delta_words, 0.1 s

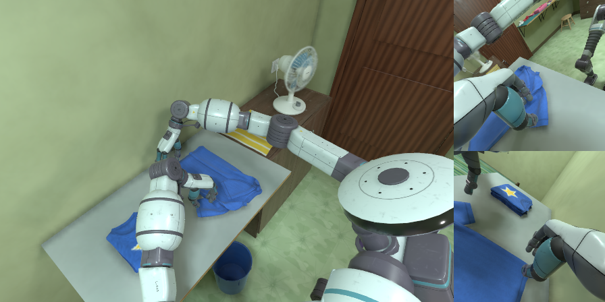R -261 898 882, 0 100 -1, -65 -1 -76, 34, tips 21 31 153, 30 86 155, 6 86 155. L -98 891 653, 0 100 0, -86 0 -51, 36, tips 22 -30 154, 30 -86 155, 6 -86 155. Camera 970, 0 69 73, 100 0 0

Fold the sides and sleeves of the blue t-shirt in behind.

R down 11 away 2 tipaway 0 open 1t500499500i500500500m500500500 L left 2 down 12 away 6 cw 6 open 1t500500500i500499500m500500500
